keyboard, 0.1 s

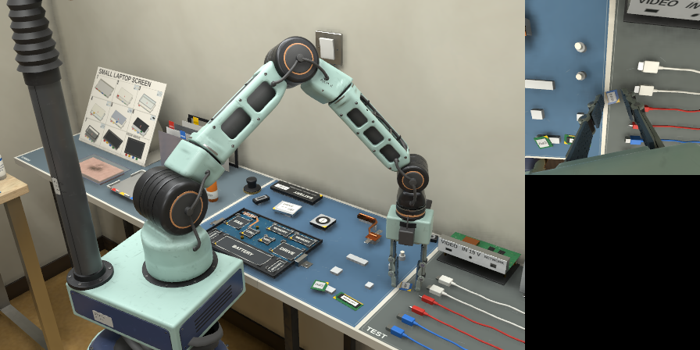R 288 853 1096, 1 100 0, 93 -1 -37, 41. Base. Camera 1655, -3 45 89, 100 6 0

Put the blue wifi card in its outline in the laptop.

> x1
